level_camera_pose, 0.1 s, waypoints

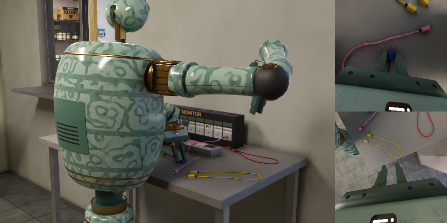R 309 226 1292, -17 96 24, 83 1 56, 23. L 55 476 1522, 24 87 -44, -87 0 -49, 23. Base. Camera 1311, 0 18 98, 100 0 0
R577557573483596524583501556023 L514619630524587456413500451023 B500500500

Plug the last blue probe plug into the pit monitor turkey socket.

R578557573483596524583501556023 L514620630524587456412500452000 B500499500
